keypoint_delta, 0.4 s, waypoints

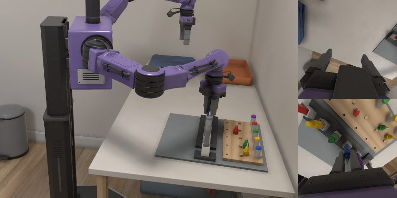R 265 571 1277, 0 100 0, 66 0 -75, 21. L 198 403 1794, 0 100 0, 11 0 -99, 94. Base. Camera 1506, 1 38 92, 100 -4 0

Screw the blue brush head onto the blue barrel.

R499500500530500490473500511 L499500500 B500500500
